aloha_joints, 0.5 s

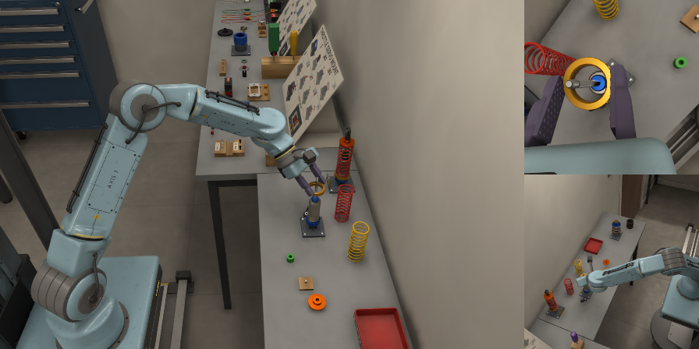R joints -61 40 -34 91 -47 55 -98, 594 259 165, 55 -47 -69, -64 -77 0, 44. Torso joints 489. Camera 461 -516 918, 1 74 -67, 100 -2 -1
[-1.065, 0.695, -0.600, 1.580, -0.827, 0.957, -1.710, 0.62, 0.489]

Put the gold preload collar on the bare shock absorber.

[-1.064, 0.717, -0.595, 1.600, -0.825, 0.917, -1.664, 0.49, 0.489]
